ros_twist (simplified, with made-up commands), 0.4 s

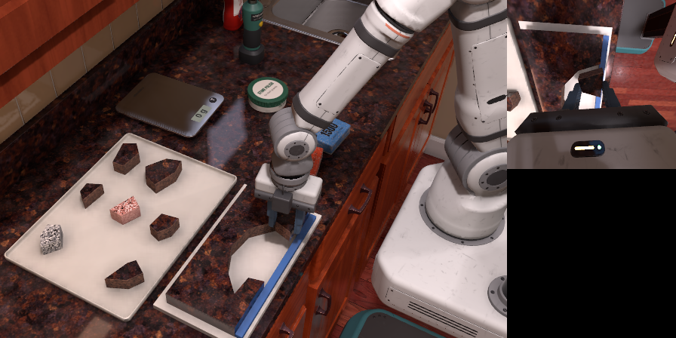R 341 218 77, -1 1 -100, -99 -16 1, 39. Camera 41 919 996, 33 -62 -71, -87 -49 2

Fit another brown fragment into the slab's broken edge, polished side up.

twist: {linear: {x: 0.006, y: -0.003, z: -0.004}, angular: {x: 0.00, y: 0.01, z: 0.00}}
gripper: {position: 0.029}
